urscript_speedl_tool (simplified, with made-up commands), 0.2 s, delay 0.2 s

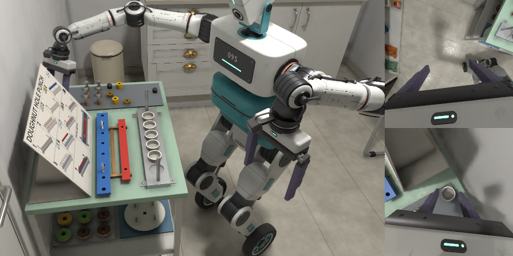R -505 919 1268, -15 94 -31, -90 0 44, 62. L 227 672 637, 0 100 0, -61 0 79, 128. Base. Camera 972, 4 64 77, 100 -6 0

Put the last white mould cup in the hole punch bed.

right: speedl(in_tool([-0.005, 0.000, 0.016, 0.00, 0.00, 0.00]), a=5)
right: rq_move(132)
left: speedl(in_tool([0.000, 0.000, 0.000, 0.00, 0.00, 0.00]), a=5)
left: rq_move(0)
set_base([0.000, 0.000, 0.00])
